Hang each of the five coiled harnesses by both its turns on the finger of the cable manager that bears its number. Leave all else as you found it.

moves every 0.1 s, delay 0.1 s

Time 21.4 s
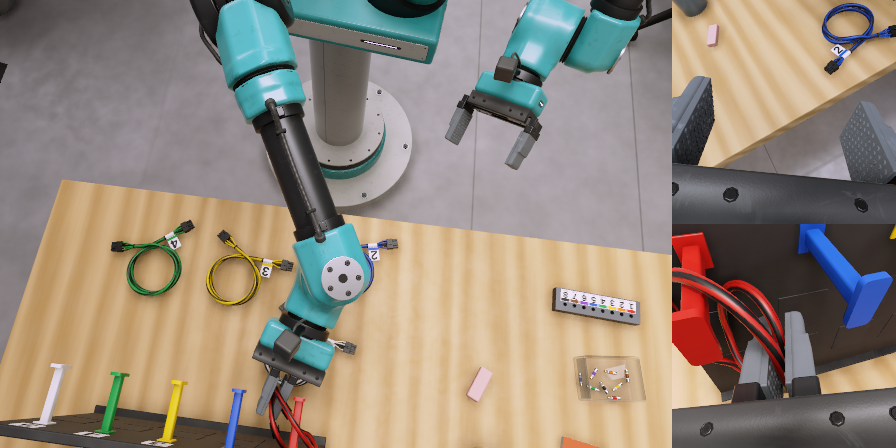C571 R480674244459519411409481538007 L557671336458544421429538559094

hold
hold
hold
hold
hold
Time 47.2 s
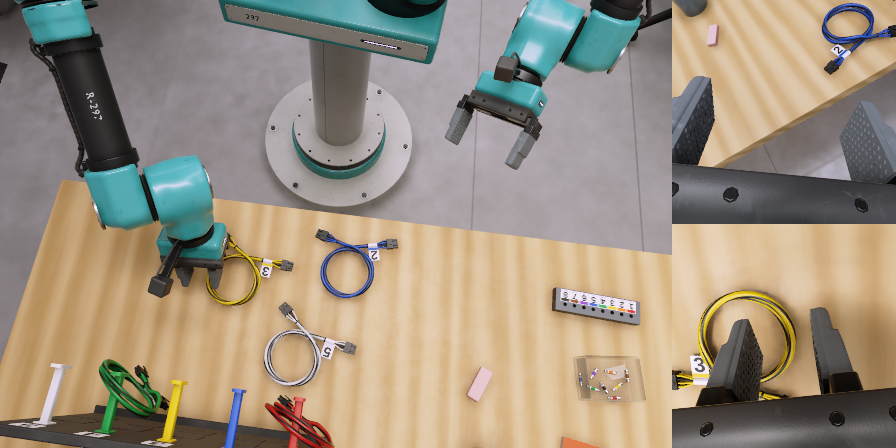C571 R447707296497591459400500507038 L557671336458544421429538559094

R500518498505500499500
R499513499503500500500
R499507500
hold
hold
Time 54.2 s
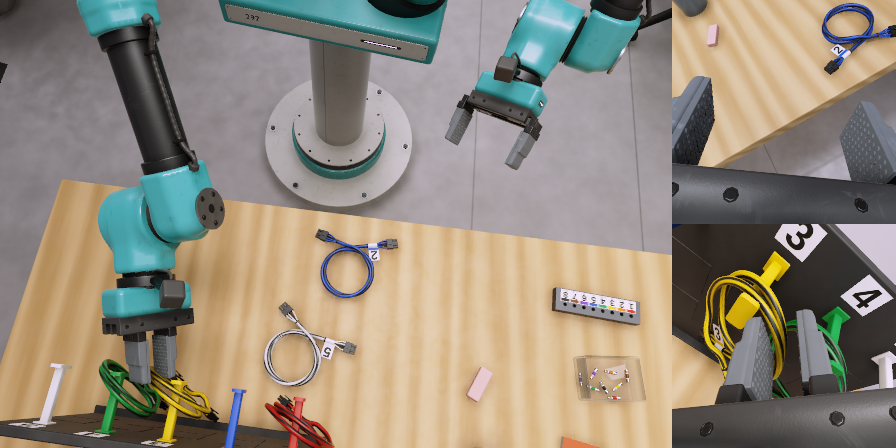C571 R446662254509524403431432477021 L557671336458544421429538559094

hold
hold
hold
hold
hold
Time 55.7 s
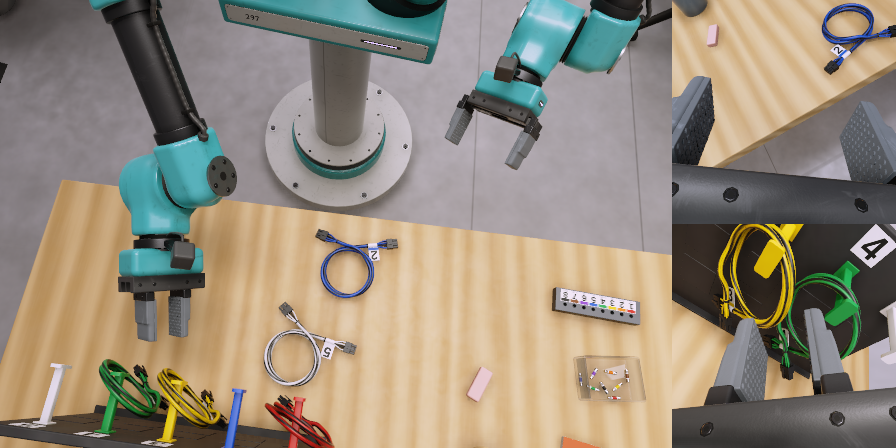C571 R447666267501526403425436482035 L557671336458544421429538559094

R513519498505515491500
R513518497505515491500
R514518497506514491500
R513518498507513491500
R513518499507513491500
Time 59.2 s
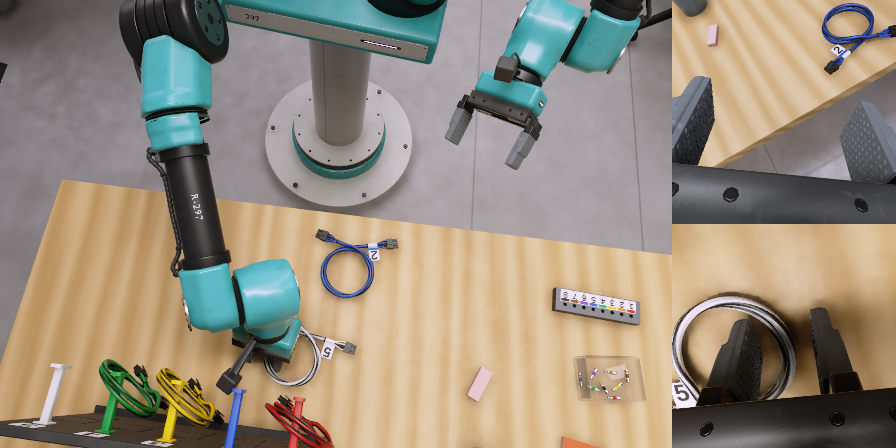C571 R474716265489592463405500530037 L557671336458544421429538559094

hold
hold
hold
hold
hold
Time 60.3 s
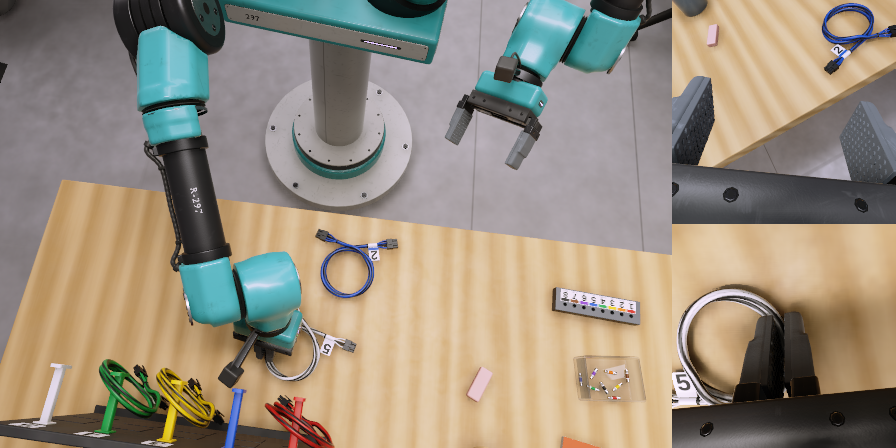C571 R475714269489593465404499528006 L557671336458544421429538559094

R505470520497495509500
R503467513493495511500
R501467506491495512500
R499469502490495512500
R498470500489495512500
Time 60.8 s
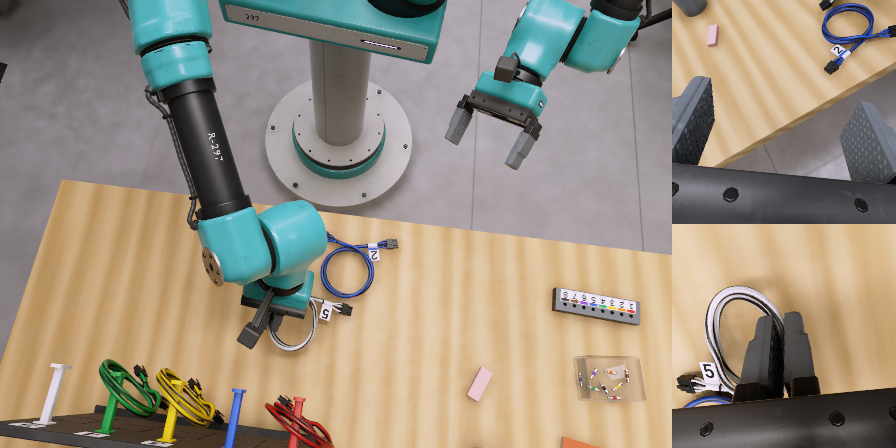C571 R477698278478587456403485520006 L557671336458544421429538559094

R496471499488495512500
R493473499487494511500
R492473499487494510500
R489475498488494510500
R487476498488493510500
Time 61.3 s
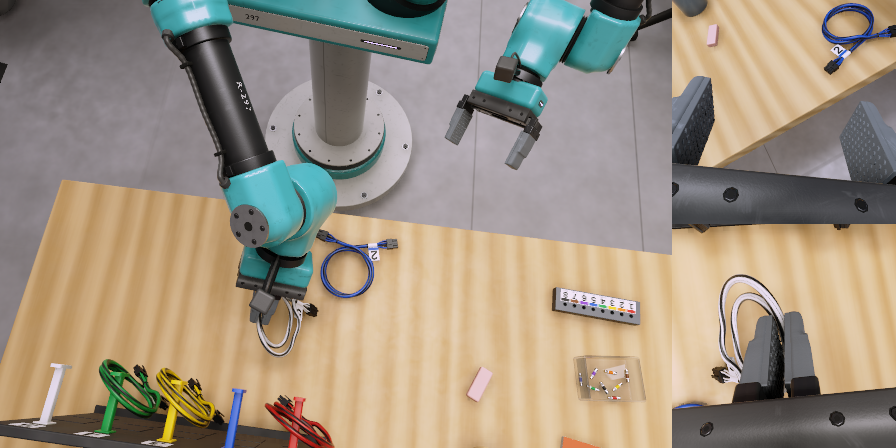C571 R474682277467568435406469515006 L557671336458544421429538559094

R484478498488492510500
R481477498488492510500
R477480498489491509500
R474481498489490508500
R469483497490489508500
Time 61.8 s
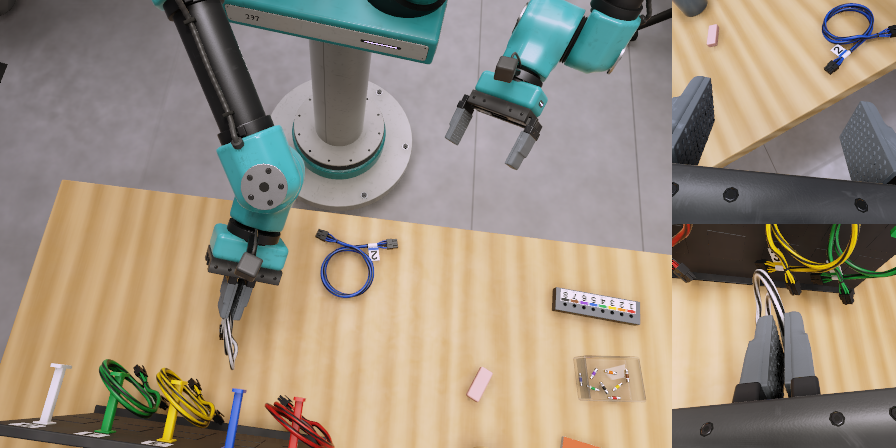C571 R464670276469546417411455509006 L557671336458544421429538559094

R465484497490489508500
R461485497491488507500
R461485497492487507500
R459486497493487507500
R461487497494487506500
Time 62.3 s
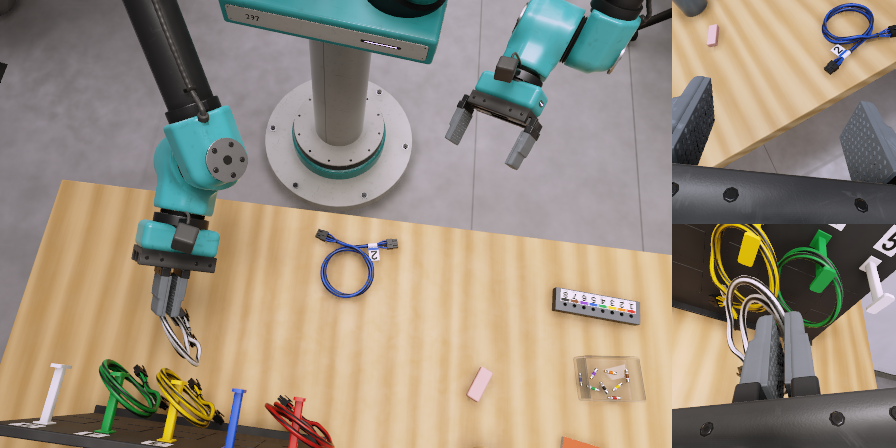C571 R445661274484527405417444498006 L557671336458544421429538559094

R461487497496487506500
R461486497497488506500
R463487498498489506500
R467489499499490506500
R475493499499493504500
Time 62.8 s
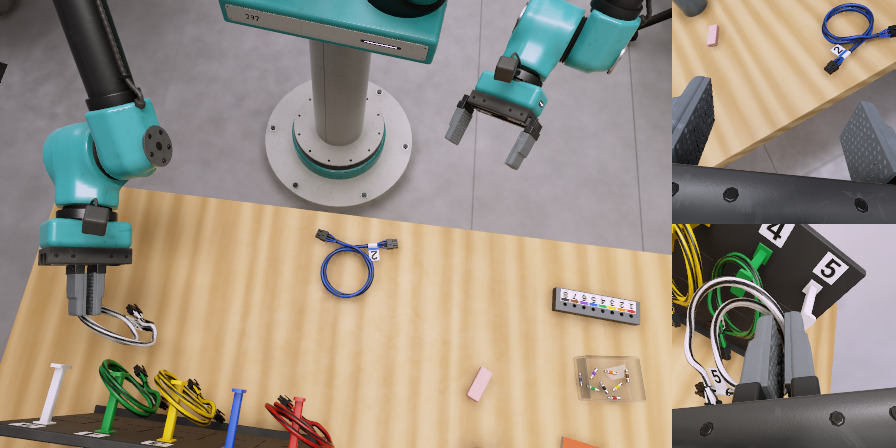C571 R423653273505520402426435483006 L557671336458544421429538559094

R482494499499496503500
R492496499500498502500
R497499500
hold
R500500500
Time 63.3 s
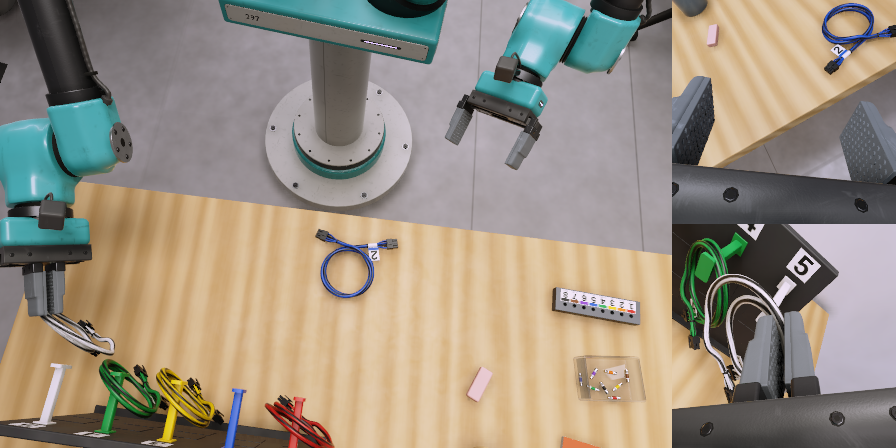C571 R415651272511520403431431478006 L557671336458544421429538559094

hold
hold
hold
hold
hold
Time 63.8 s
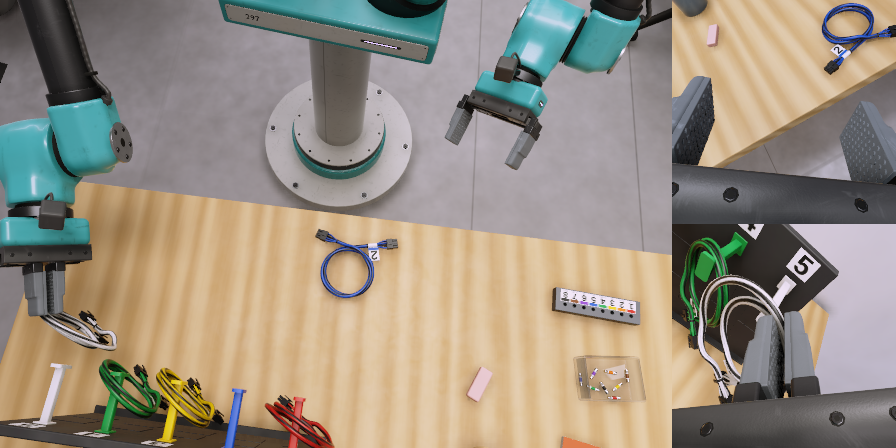C571 R415651272511520403431431478006 L557671336458544421429538559094

hold
hold
hold
R498500488
R496500476
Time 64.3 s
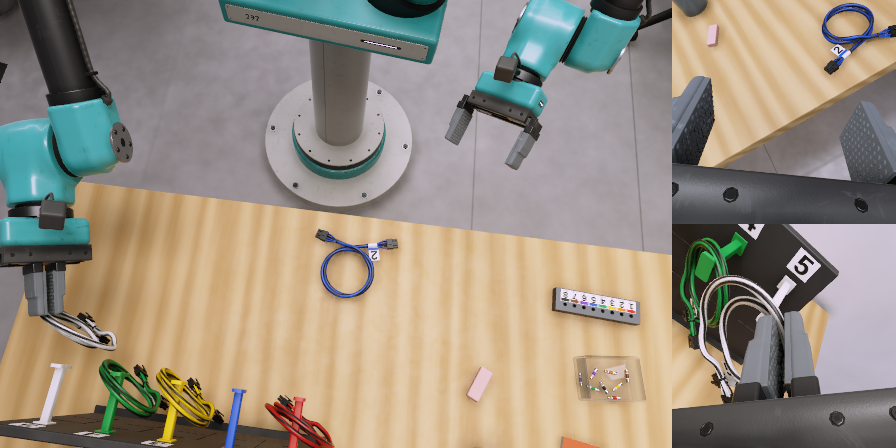C571 R415651272511520403431431478006 L557671336458544421429538559094

R496500470499500500500
R495500469
R492505474
R489509483
R488512492
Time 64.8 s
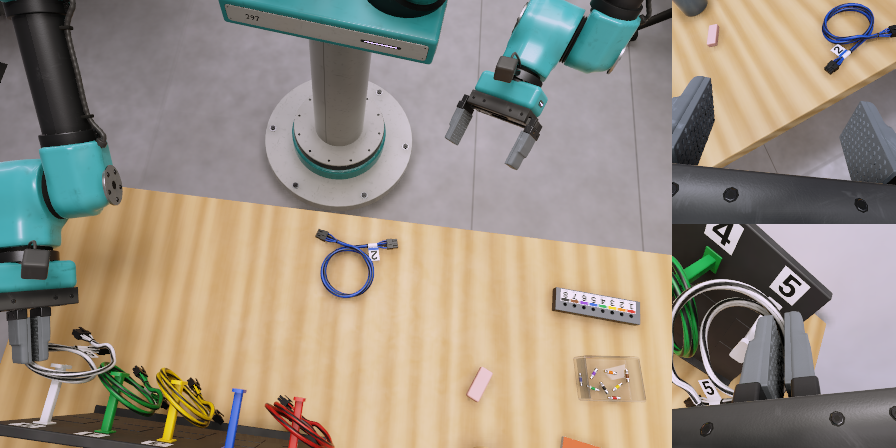C571 R413652258511520403431431478006 L557671336458544421429538559094

R489512501
R492513506
R496513507
R499511507
R502510507500500500515
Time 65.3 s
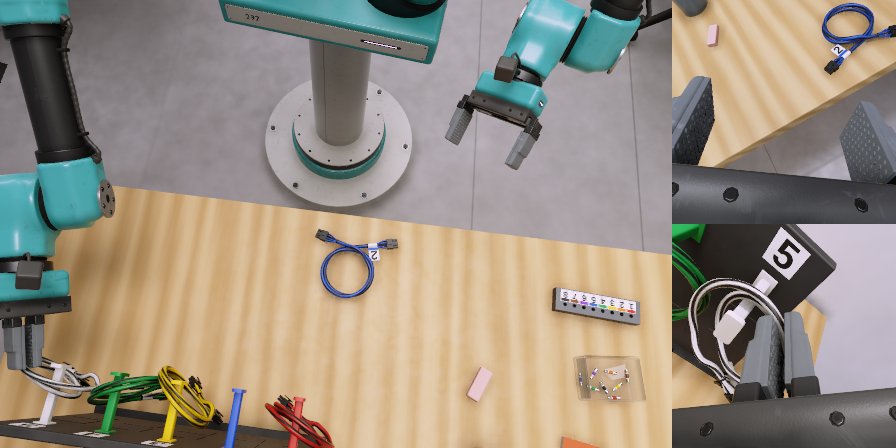C571 R408659258511519403431431478006 L557671336458544421429538559094

R503506504
R501503501
hold
hold
hold
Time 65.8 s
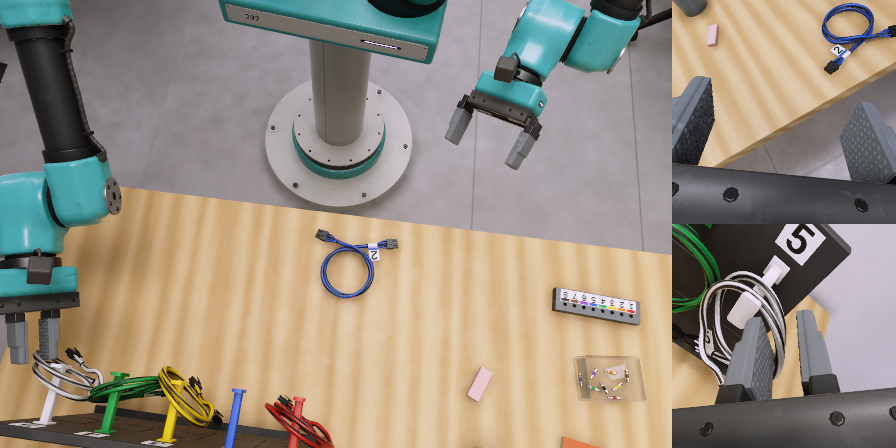C571 R408662259511519402431431478021 L557671336458544421429538559094

hold
hold
hold
hold
hold
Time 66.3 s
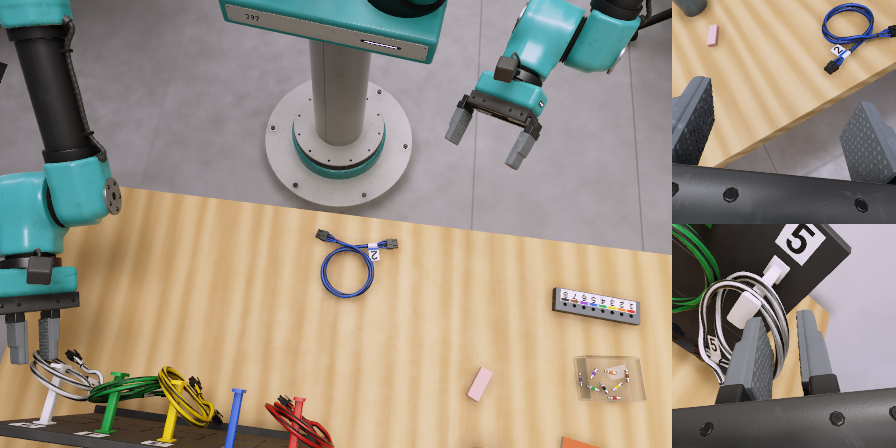C571 R408662259511519402431431478021 L557671336458544421429538559094

hold
hold
hold
hold
hold
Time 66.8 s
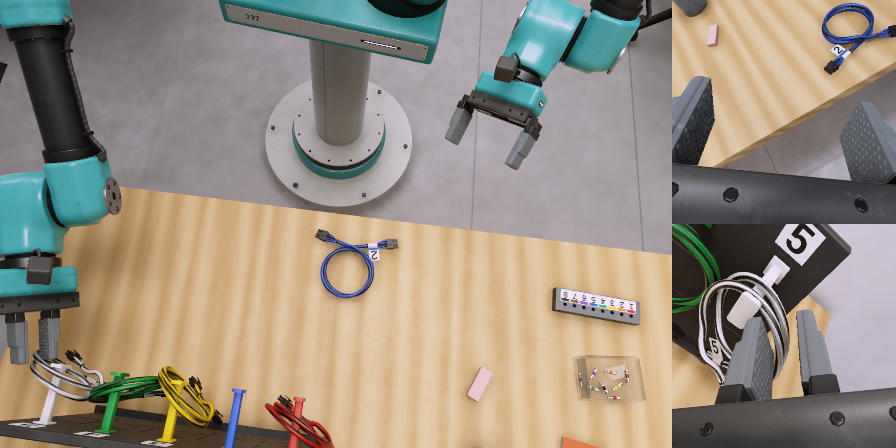C571 R408662259511519402431431478021 L557671336458544421429538559094

R500501513
R500502526501500500500
R504503533501501500500
R512508532502503499517
R525512525504506498500
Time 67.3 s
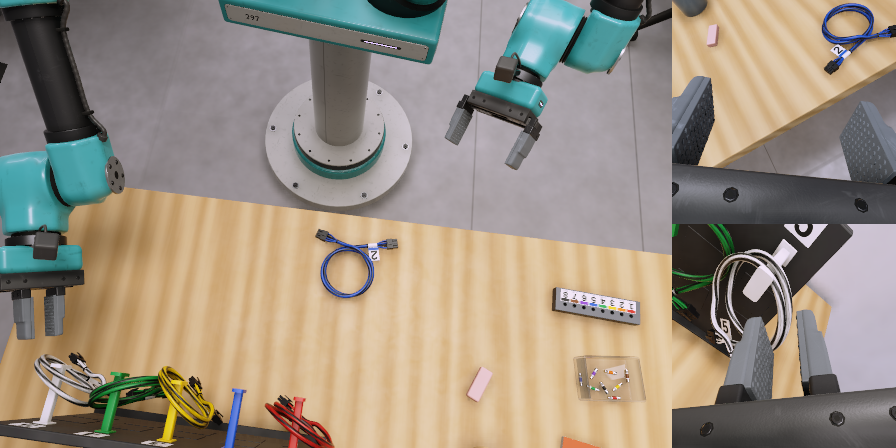C571 R409663269511520403431431478021 L557671336458544421429538559094

R536516516507509498500
R543518510508510498500
R544519509509509497500
R544519509510509496500
R544518510511509496500
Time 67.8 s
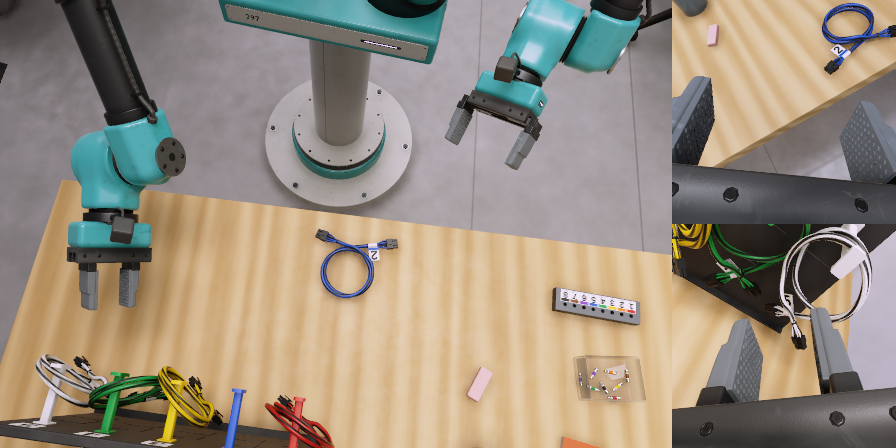C571 R427671278497531405425436482038 L557671336458544421429538559094

R544519511511508495500
R544520511512507494500
R544519510513506493500
R544518510513505492500
R544519511513505491500
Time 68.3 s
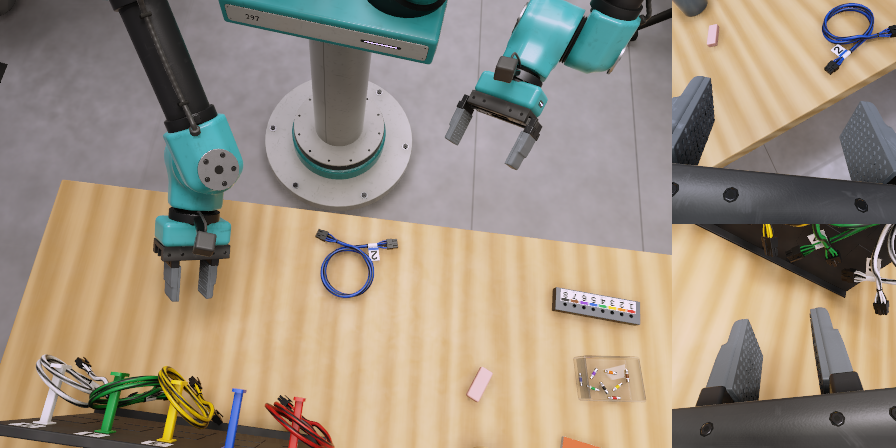C571 R451681284487551415417448481038 L557671336458544421429538559094

R544519511513504490500
R543519510513503489500
R544519511513503488500
R542517510513502487500
R541517510513501487500
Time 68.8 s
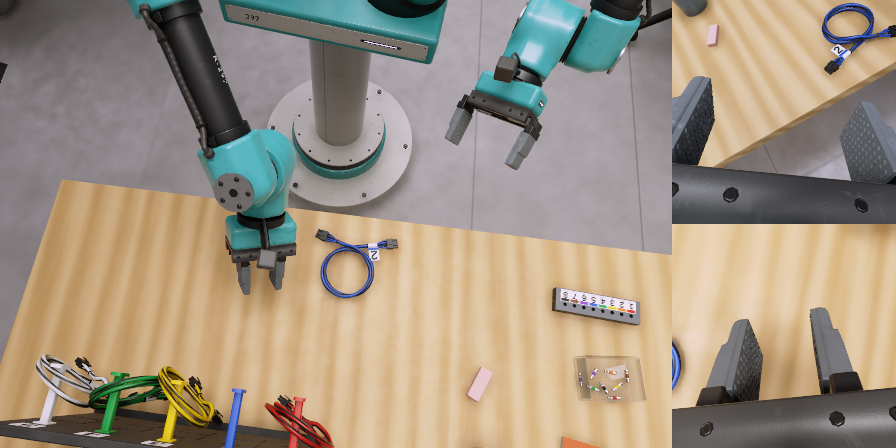C571 R475692290492572431407470479038 L557671336458544421429538559094

R538516509511501487500
R536515509510501488500
R529512508509500490500
R522509506507500492500
R511506503
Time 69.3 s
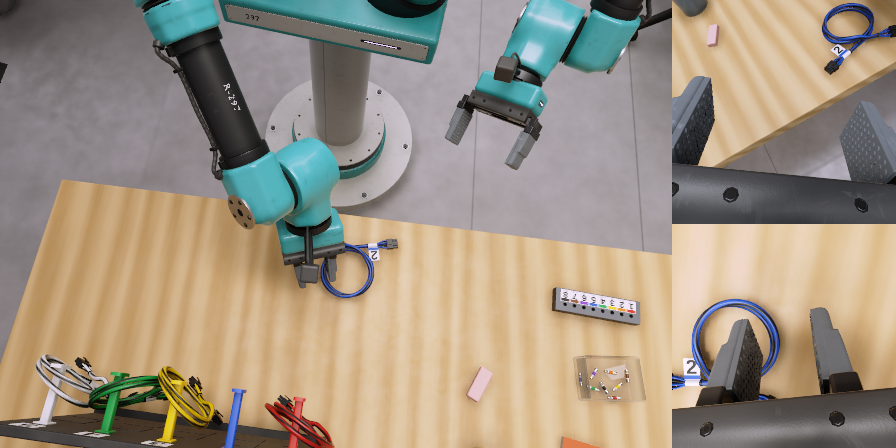C571 R496700295508585448403495477038 L557671336458544421429538559094

hold
hold
hold
R499507500504500501500
R499514499507499502500
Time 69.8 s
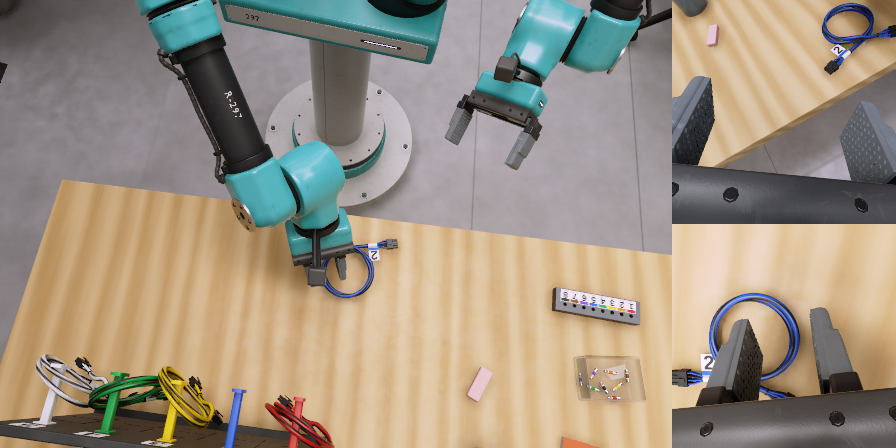C571 R499701296511586450403500477038 L557671336458544421429538559094

R499521498509499502500
R499525498510499502500
R499524498508499502500
R500519498505499501500
R500512499503500501500
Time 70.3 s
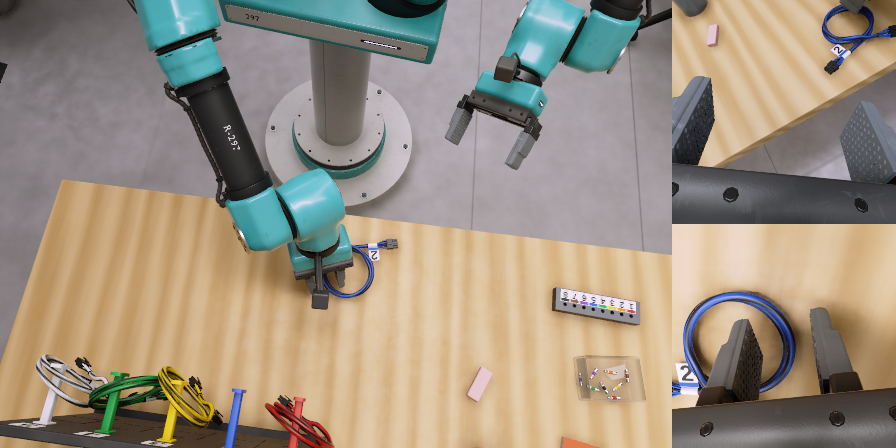C571 R498712295509593465403500475038 L557671336458544421429538559094

R500507500
hold
hold
hold
R500501500500500500462
hold
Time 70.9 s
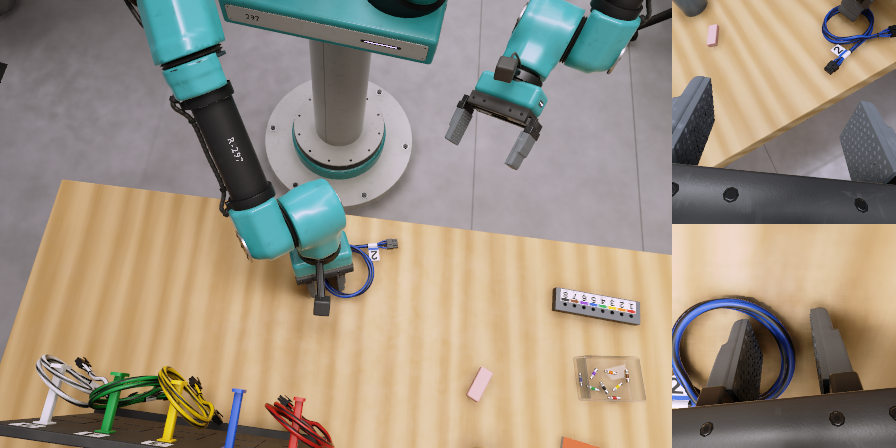C571 R499716295508594467403500475038 L557671336458544421429538559094

hold
hold
hold
R499501499
hold
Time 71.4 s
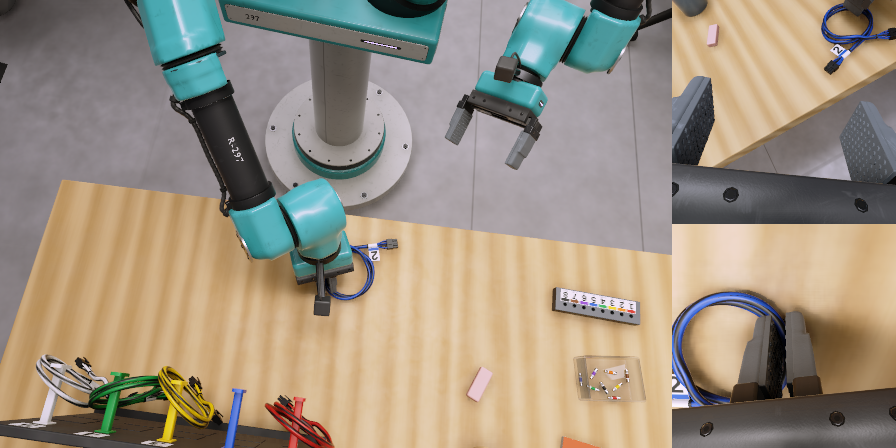C571 R499716295508594467403500475006 L557671336458544421429538559094

R499501499500500500500
hold
hold
R500491500497499502500
R501480499494497504500
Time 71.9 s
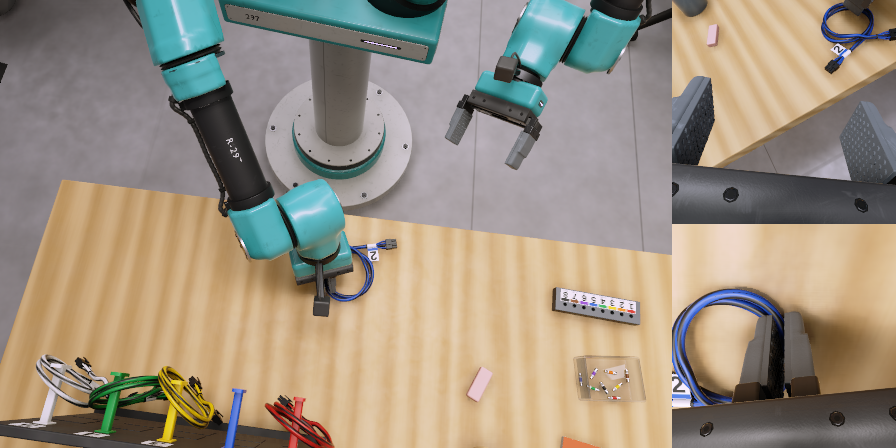C571 R499716295509594468403500475006 L557671336458544421429538559094

R502468499491496506500
R502462499490496507500
R501457498488496507500
R501456497487496508500
R499458496486496508500
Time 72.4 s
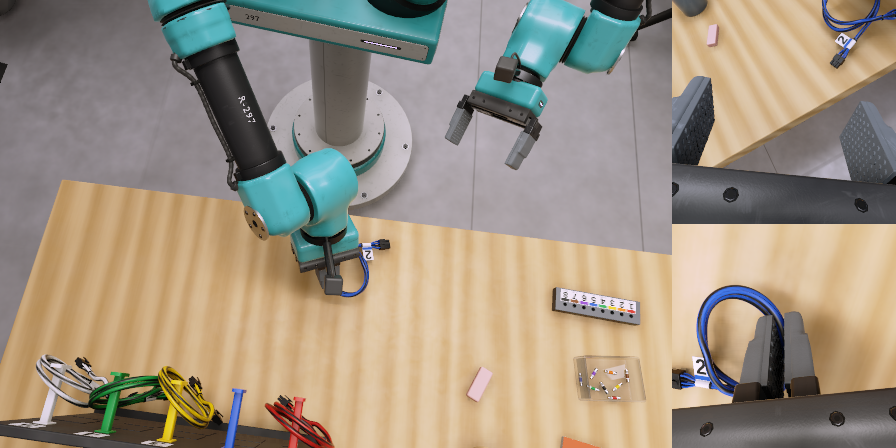C571 R499699295502588452406486470006 L557671336458544421429538559094

R496461493486496507500
R493463490485496507500
R491467489485497507500
R489469487485497507500
R486471484485496507500
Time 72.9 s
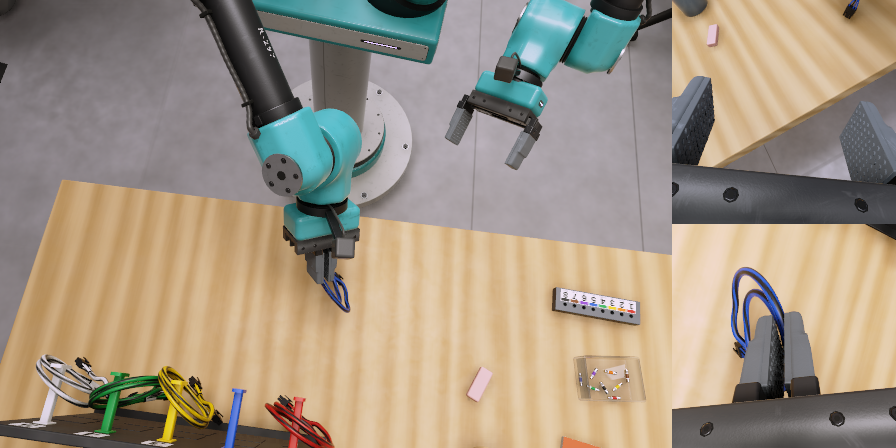C571 R496678290496571430411465470006 L557671336458544421429538559094

R483473482484495506500
R482476481485495506500
R479478478485494506500
R477479476485494506500
R475480475486493506500
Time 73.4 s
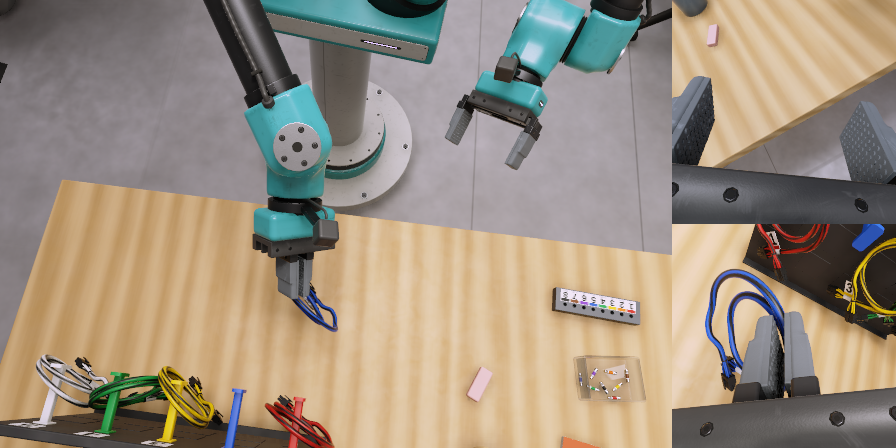C571 R487663280497548413419447474006 L557671336458544421429538559094

R476481475487493505500
R477482477488493505500
R480484480490493505500
R484489485493495503500
R489493489495497502500
